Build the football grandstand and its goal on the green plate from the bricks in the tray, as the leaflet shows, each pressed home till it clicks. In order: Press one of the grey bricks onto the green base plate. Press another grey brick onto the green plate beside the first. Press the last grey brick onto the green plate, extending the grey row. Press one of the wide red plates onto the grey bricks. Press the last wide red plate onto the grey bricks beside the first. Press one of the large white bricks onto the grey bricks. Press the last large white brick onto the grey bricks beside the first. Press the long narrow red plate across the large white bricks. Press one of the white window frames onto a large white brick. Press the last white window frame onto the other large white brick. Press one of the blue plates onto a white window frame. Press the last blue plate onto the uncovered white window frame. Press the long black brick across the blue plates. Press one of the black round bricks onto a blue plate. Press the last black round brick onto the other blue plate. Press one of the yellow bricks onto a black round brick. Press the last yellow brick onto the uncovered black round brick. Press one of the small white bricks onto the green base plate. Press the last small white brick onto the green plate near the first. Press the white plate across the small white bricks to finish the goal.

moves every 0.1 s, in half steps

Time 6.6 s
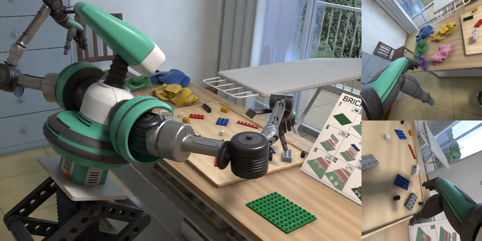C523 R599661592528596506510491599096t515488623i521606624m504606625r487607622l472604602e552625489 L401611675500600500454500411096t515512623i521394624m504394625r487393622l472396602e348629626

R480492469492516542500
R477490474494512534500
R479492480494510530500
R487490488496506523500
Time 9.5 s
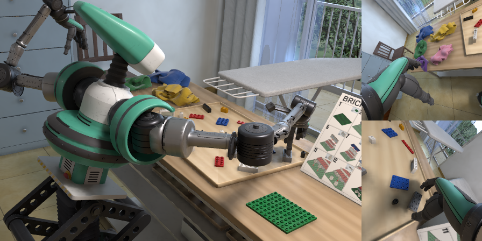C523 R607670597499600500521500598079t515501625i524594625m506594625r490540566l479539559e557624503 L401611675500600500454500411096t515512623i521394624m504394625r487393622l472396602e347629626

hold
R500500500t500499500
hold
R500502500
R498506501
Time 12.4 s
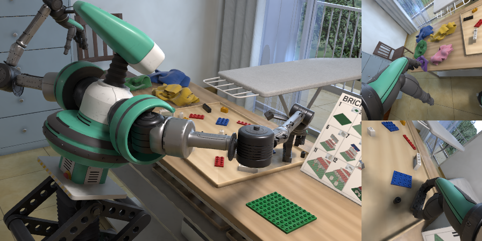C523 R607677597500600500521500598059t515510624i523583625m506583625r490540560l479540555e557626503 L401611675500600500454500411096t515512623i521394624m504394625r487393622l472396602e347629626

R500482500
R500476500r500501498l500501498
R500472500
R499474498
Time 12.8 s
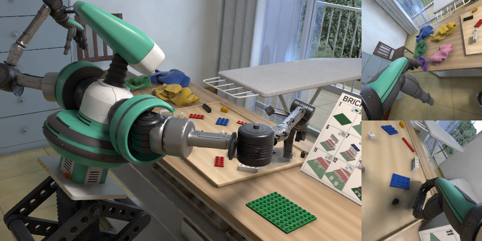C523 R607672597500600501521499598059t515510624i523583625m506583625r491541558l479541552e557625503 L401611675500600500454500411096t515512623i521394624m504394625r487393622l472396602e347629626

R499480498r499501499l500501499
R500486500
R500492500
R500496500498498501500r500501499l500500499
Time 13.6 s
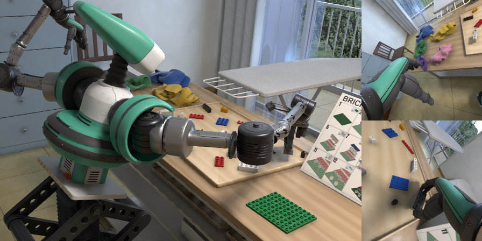C523 R607669597500600500521500598059t515510624i523583625m506583625r490542556l478542551e557624503 L401611675500600500454500411096t515512623i521394624m504394625r487393622l472396602e347629626

R484472463500510500500
R474472437500516500500
R469476413500520500500
R467482397500524500500
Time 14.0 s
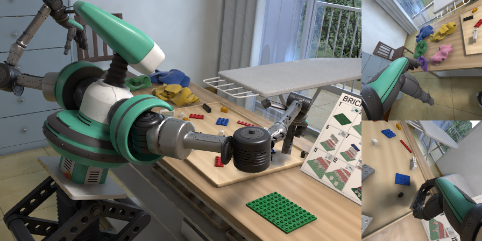C523 R602664585500600500531500595059t515510624i523583625m506583625r490542556l478541551e552623490 L401611675500600500454500411096t515512623i521394624m504394625r487393622l472396602e347629626

R468488390500526500500
R472494389498526501500
R477498389498526501500
R482502387498526501500
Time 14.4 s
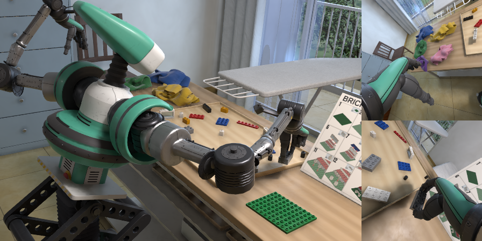C523 R596662562501600500548499588059t515510624i523583625m506583625r490542556l478541551e539627471 L401611675500600500454500411096t515512623i521394624m504394625r487393622l472396602e347629626

R488504385499526503500e425528434
R494506384499526503500e425534445 Le501504504
R499510387500526500500
R506510386500526500500
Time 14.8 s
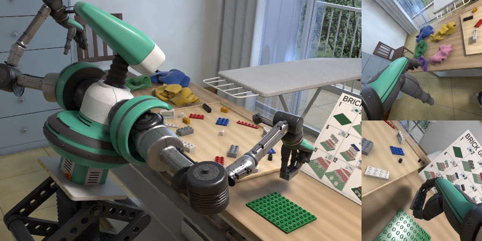C523 R595663538501600501564499577059t515510624i523583625m506583625r490542556l478541551e523633459 L401611675500600500454500411096t515512623i521394624m504394625r487393622l472396602e348629626

R508518388498526501500
R513520394498524501500e446518478
R515524406498522501500e456518485
R514526426500518500500e466514490
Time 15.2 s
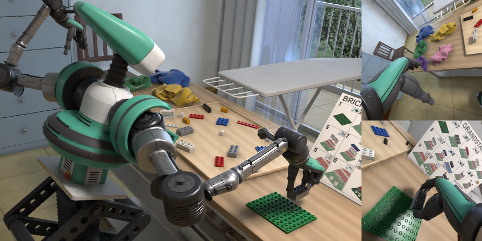C523 R597667516501600500577499564059t515510624i523583625m506583625r490542556l478541551e510637454 L401611675500600500454500411096t515512623i521394624m504394625r487393622l472396602e348629626

R510526449500512500500
R508522471500506500500
R503516486
R500508496
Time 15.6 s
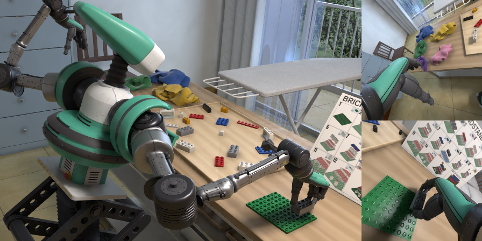C523 R598672509501600501580499560059t515510624i523583625m506583625r490542556l478541551e507638453 L401611675500600500454500411096t515512623i521394624m504394625r487393622l472396602e348629626

hold
hold
hold
R501504502498502501500
R500508504
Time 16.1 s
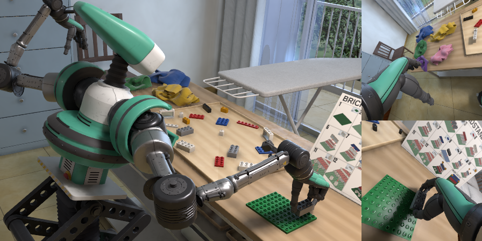C523 R598673509501600500580500559059t515510624i523583625m506583625r490542556l478541551e507638453 L401611675500600500454500411096t515512623i521394624m504394625r487393622l472396602e348629626

R500510504
R501510502
R500510500
R500510500
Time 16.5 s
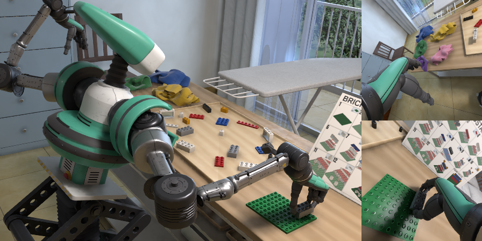C523 R598675509500600500581500559059t515510624i523583625m506583625r490542556l478541551e507638453 L401611675500600500454500411096t515512623i521394624m504394625r487393622l472396602e348629626

R500508500
R500506500
hold
hold
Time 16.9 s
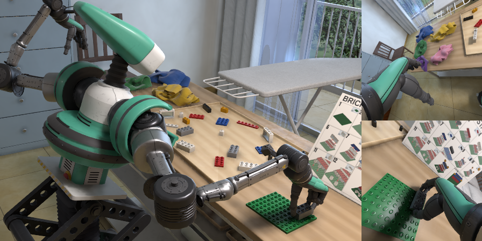C523 R598676509500600500581500559059t515510624i523583625m506583625r490542556l478541551e507638453 L401611675500600500454500411096t515512623i521394624m504394625r487393622l472396602e348629626

R497502499
R497502499500498500500
hold
hold
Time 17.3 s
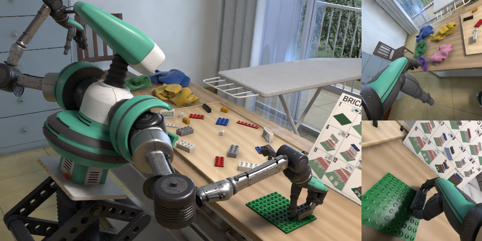C523 R598676509501600500580500560059t515510624i523583625m506583625r490542556l478541551e507638453 L401611675500600500454500411096t515512623i521394624m504394625r487393622l472396602e348629626

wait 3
R500506500t502527496i500486499m500485497
R500512500500502500500t503535493i499482498m500481496r500501500
R499516498t503536492i499482498
R499520498t503538491i499481497m499481495
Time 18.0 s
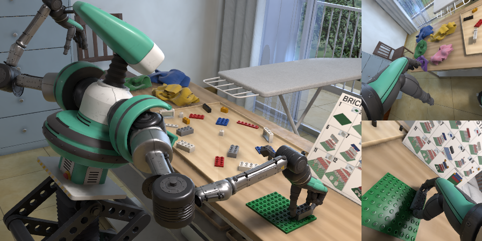C523 R598677509501600500581499559058t515510624i524583625m506583625r490543556l478541551e506638453 L401611675500600500454500411096t515512623i521394624m504394625r487393622l472396602e348629626

R500524500
R500528500
R499530498
R499530498
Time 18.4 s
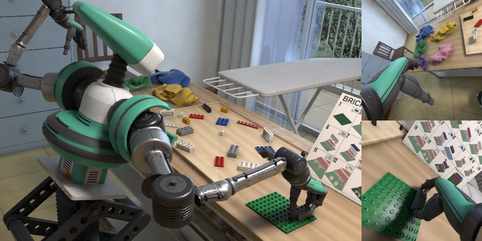C523 R598678509502600500581499559057t514510624i524582625m505582624r490543556l478541551e506638452 L401611675500600500454500411096t515512623i521394624m504394625r487393622l472396602e348629626

R499530498
R499528498
R499514498
R499502498e500510500
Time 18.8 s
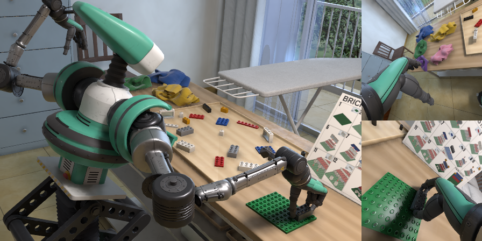C523 R598678509501600500581499559057t514510624i524582625m505582624r490543556l478541551e506637453 L401611675500600500454500411096t515512623i521394624m504394625r487393622l472396602e348629626

R499500498e498508501
Rt503537492i498482498m500482496
hold
Rt503536493
Rt502527496i499487499m500487498
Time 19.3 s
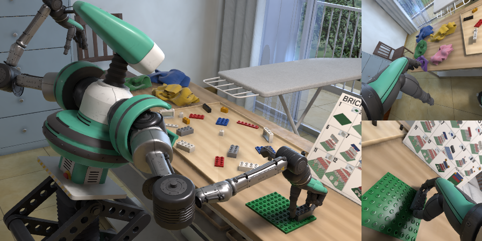C523 R598677509501600500581500559058t514509624i524582625m506582625r490543556l478541551e506639453 L401611675500600500454500411096t515512623i521394624m504394625r487393622l472396602e347629626

Rt500509500i500496500m500495500
Rt500499500i500501500m500501500
Rt500499500i500501500m500501500
Rt500499500i500502500m500502500
Rt500498500i500502500m500502500
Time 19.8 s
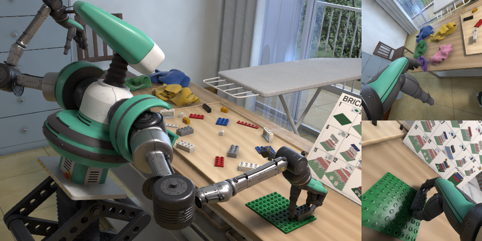C523 R598678509500600500581500559063t514507624i524585625m506584625r490543556l478541551e506639453 L401611675500600500454500411096t515512623i521394624m504394625r487393622l472396602e347629626

Rt500494500i500505500m500505500r500499501l500499501
Rt500491500i500510500m500510500r500500503
Rr500498506l501498505
Rt501497500r500499503l501499504
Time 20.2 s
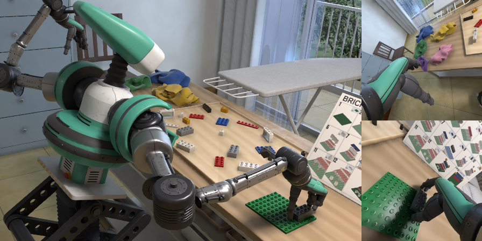C523 R598678509500600500581500559081t514498624i524594625m506594625r490542561l478540554e506639453 L401611675500600500454500411096t515512623i521394624m504394625r487393622l472396602e347629626

Ri500501500r500497504
R500498500m501500500r500498503l500500502
Rt500501500r500499503
R500494500r500500502l500500502
R500490500
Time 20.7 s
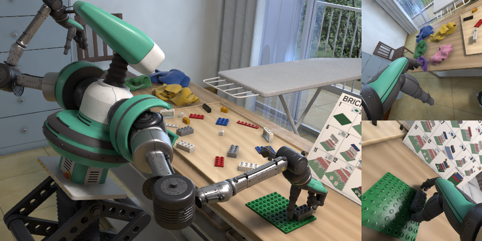C523 R598677509501600500581500559081t515499624i524594625m507594625r490540564l478539557e506638453 L401611675500600500454500411096t515512623i521394624m504394625r487393622l472396602e347629626

R500480500r500501502l500500502
R499470503
R501458515500498500500
R501454532500494500500l501500501
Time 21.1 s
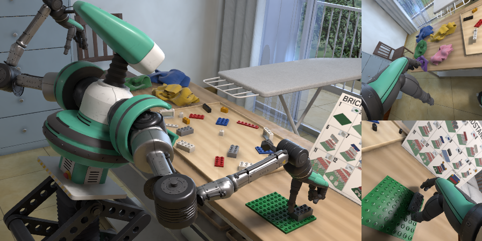C523 R598671510501600500580500559081t515499624i524594625m507594625r490540566l478539559e508638453 L401611675500600500454500411096t515512623i521394624m504394625r487393622l472396602e347629626

R502458561500488500500
R500468590500484500500
R493478605498482501500e562486523
R483482607500480500500e558488527
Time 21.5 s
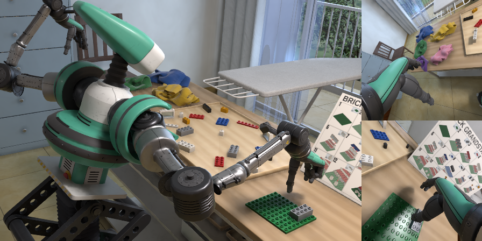C523 R598664527500600499574500567081t515499624i524594625m507594625r490541566l479539560e518634457 L401611675500600500454500411096t515512623i521394624m504394625r487393622l472396602e347629626

R475486606500478500500
R466490605500478500500
R459494604500480500500
R453496600503480501500
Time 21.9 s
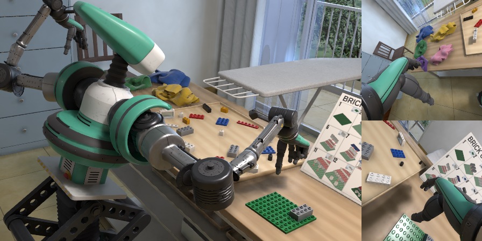C523 R591662549500600499563501578081t515499624i524594625m507594625r490541566l479539560e529631463 L401611675500600500454500411096t515512623i521394624m504394625r487393622l472396602e348629626

R448498597503478501500
R442500595500478500500
R440504594500478500500
R439504592502480499500
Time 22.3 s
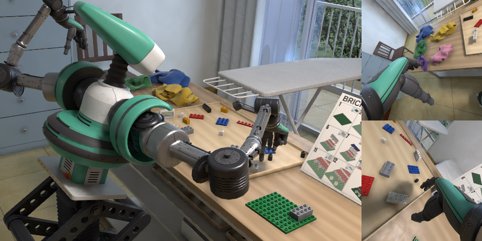C523 R580662569500600499550501587081t515499624i524594625m507594625r490541566l479539560e538627471 L401611675500600500454500411096t515512623i521394624m504394625r487393622l472396602e348629626

R437508593502480499500
R438510590500480500500e547476555
R441514587501480502500e542478563
R446516583501480502500e539484562
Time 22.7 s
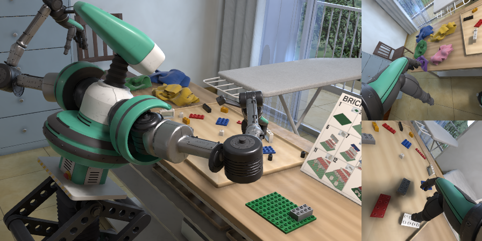C523 R567664589500600499536501593081t515499624i524594625m507594625r490541566l479539560e548623482 L401611675500600500454500411096t515512623i521394624m504394625r487393622l472396602e348629626

R456524569501484502500e532492554
R468524551502488499500
R482520531
R489518517502496499500
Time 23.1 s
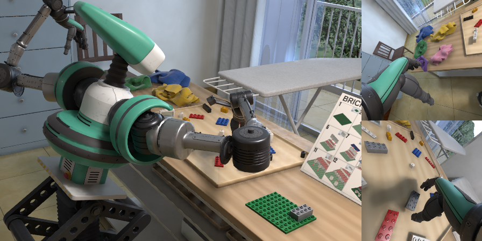C523 R560669600500600499528501596081t515499624i524594625m507594625r490541566l479539560e553622492 L401611675500600500454500411096t515512623i521394624m504394625r487393622l472396602e348629626

hold
R500504500
hold
hold
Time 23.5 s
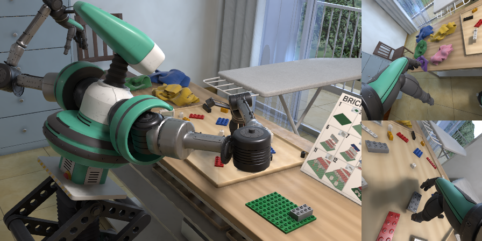C523 R559671601500600500527500596081t515499624i524594625m507594625r490541566l479539560e553623492 L401611675500600500454500411096t515512623i521394624m504394625r487393622l472396602e348629626

R497504499
R496510500500498500500
R496516500
R497518499
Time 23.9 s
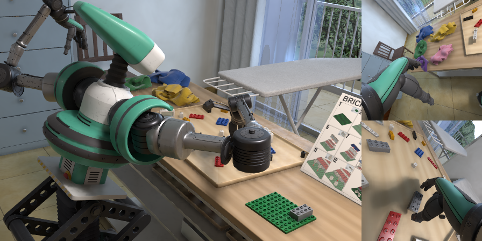C523 R559673601500600500526500597081t515499624i524594625m507594625r490541566l479539560e553623492 L401611675500600500454500411096t515512623i521394624m504394625r487393622l472396602e348629626

R499520498
R500518500
R500514500
R500510500
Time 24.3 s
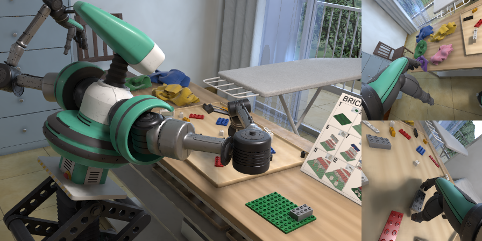C523 R559676601500600500526500597081t515499624i524594625m507594625r490541566l479539560e553625492 L401611675500600500454500411096t515512623i521394624m504394625r487393622l472396602e348629626

hold
R500502500
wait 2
Rt500504500i500497500m500497500
Rt500510500i500491500m500491500
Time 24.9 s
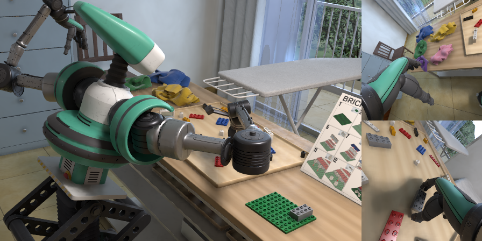C523 R559677601500600500526500597079t515500624i524594625m507594625r490541566l479539560e553625492 L401611675500600500454500411096t515512623i521394624m504394625r487393622l472396602e348629626

Rt500513500i500488500m500488500
Rt500513500i500488500m500488500
Rt500503500i500499500m500499500
Rt500509500i500498500m500498500r500500498l500500499
Rt501516499i499495500m499495499r500500497l500500497
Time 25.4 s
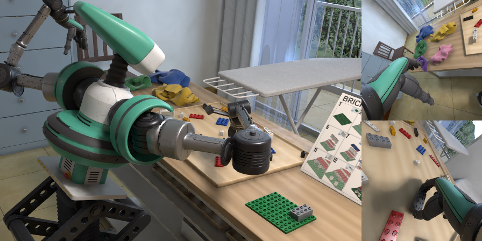C523 R559677601500600500526500597061t515509624i524585625m507585625r490541566l479539559e553625492 L401611675500600500454500411096t515512623i521394624m504394625r487393622l472396602e348629626

Rt501518499i499492500m499492499
Rt501518498i499490499m500490498r500500497l501500497
Ri500489499r500500497
Rl501501498
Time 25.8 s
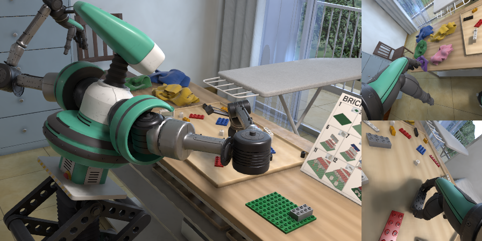C523 R559677601500600500526500597059t515511624i524584625m507584625r490540562l479539556e553625492 L401611675500600500454500411096t515512623i521394624m504394625r487393622l472396602e348629626

R500496500i499491500r500500497l500500498
R500490500
R500484500m499491499r500500497l500500498
R497478499
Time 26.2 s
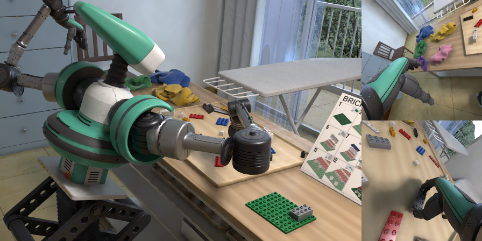C523 R559675601500600500526500597059t515511624i523584626m507584625r491540559l479540553e553624492 L401611675500600500454500411096t515512623i521394624m504394625r487393622l472396602e348629626

R497474499
R500472500i500490499r499501498l500501499
R500476500
R500482500
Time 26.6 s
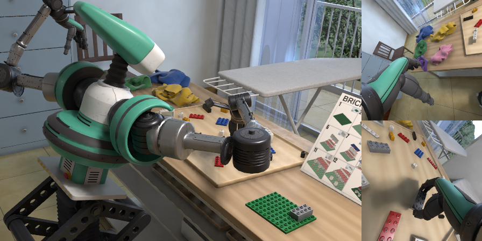C523 R559670601500600500526500597059t515510624i524584625m506584625r490541557l479541552e553623492 L401611675500600500454500411096t515512623i521394624m504394625r487393622l472396602e348629626

R500490500r500502499l500501499
hold
hold
hold
R507486491501502502500
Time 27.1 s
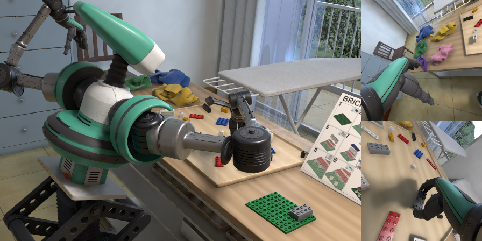C523 R559669601500600500526500597059t515510624i524584625m506584625r490543556l478542551e553623492 L401611675500600500454500411096t515512623i521394624m504394625r487393622l472396602e348629626

R519474478501506502500
R537468456500512500500
R550472436500518500500
R558478418500522500500
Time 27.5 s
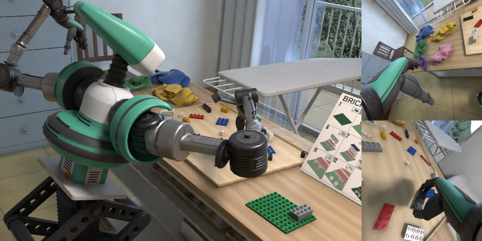C523 R565664592500600500534500594059t515510624i524584625m506584625r490543556l478542551e549624485 L401611675500600500454500411096t515512623i521394624m504394625r487393622l472396602e348629626

R561484408500522500500
R557488403497524499500
R554492402497526499500
R549496400498526501500
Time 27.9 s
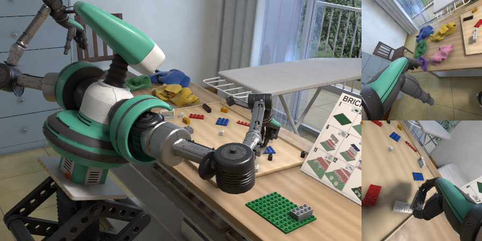C523 R578661572500600500550500587059t515510624i524584625m506584625r490543556l478542551e539627472 L401611675500600500454500411096t515512623i521394624m504394625r487393622l472396602e348629626

R546498397498524501500
R541500394500524500500e443522451
R536504392500526500500e440528457 Le501500504
R530508390498526501500e438530462
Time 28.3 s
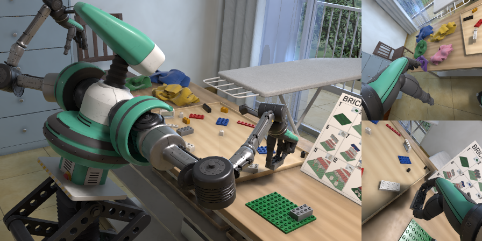C523 R586662550499600500565500576059t515510624i524584625m506584625r490543556l478542551e527632461 L401611675500600500454500411096t515512623i521394624m504394625r487393622l472396602e348630627

R525508392498524501500
R519518394498522501500
R516520402499522498500
R511522418497518499500
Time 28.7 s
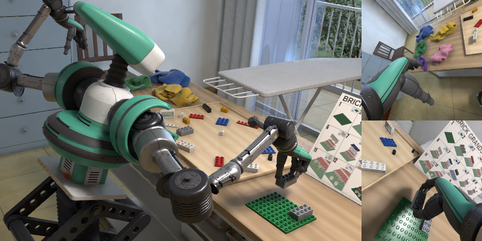C523 R591664528500600500577500564059t515510624i524584625m506584625r490543556l478542551e514636455 L401611675500600500454500411096t515512623i521394624m504394625r487393622l472396602e348630627

R506524438498514501500e460516485
R503524463
R501520480500504500500
hold
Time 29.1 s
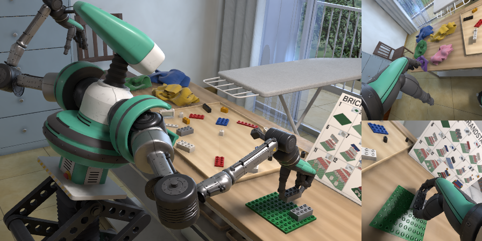C523 R591669519499600500581501559059t515510624i524584625m506584625r490543556l478542551e508638453 L401611675500600500454500411096t515512623i521394624m504394625r487393622l472396602e348629627

hold
hold
R500500500
hold
R498504501498502501500
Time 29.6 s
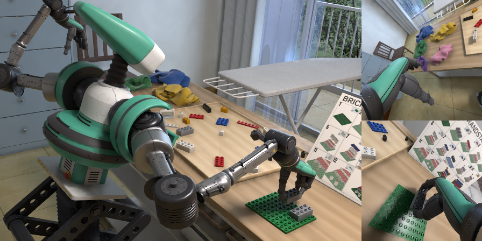C523 R591670518499600499581501559059t515510624i524584625m506584625r490543556l478542551e507638453 L401611675500600500454500411096t515512623i521394624m504394625r487393622l472396602e348629627

R496508500
R496508500
R500508500
R500512500
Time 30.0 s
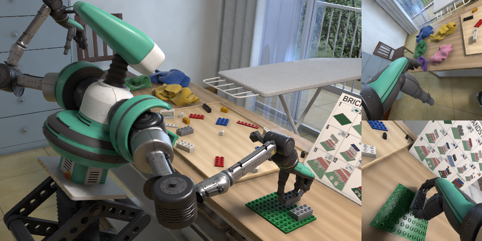C523 R591672518499600499581502558059t515510624i524584625m506584625r490543556l478542551e507638453 L401611675500600500454500411096t515512623i521394624m504394625r487393622l472396602e348629627

R500516500
R500516500
R500514500
R500510500
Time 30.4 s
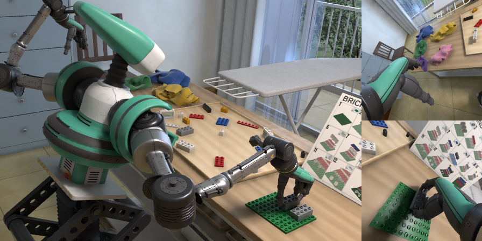C523 R591675518499600499581502558059t515510624i524584625m506584625r490543556l478542551e506638453 L401611675500600500454500411096t515512623i521394624m504394625r487393622l472396602e348629627

R500508500
R500506500
R500506500
R500504500
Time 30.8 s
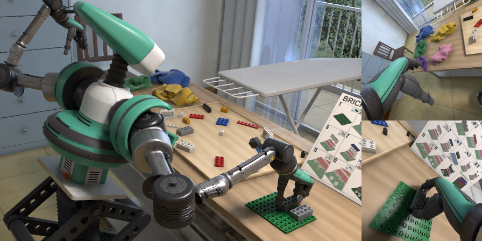C523 R591676518499600499581501558059t515510624i524584625m506584625r490543556l478542551e506638452 L401611675500600500454500411096t515512623i521394624m504394625r487393622l472396602e348629627

hold
hold
R500508500500502500500t501528495i498486499m500487498
R500512500t502536492i498482498m500483496
R500516500t502537491i498482498m500483496
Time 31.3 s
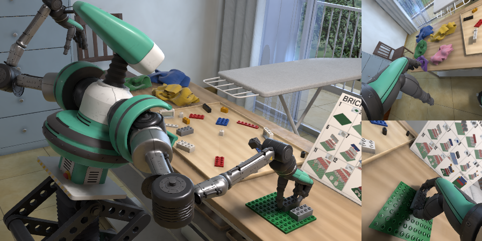C523 R591677518500600499582501557058t514511624i523583625m506583625r490543556l478542551e506638452 L401611675500600500454500411096t515512623i521394624m504394625r487393622l472396602e348629627

R500520500t503538491i499481498m500482496
R499524498
R501528497e498510501
R500530500e498508501 Le498500494
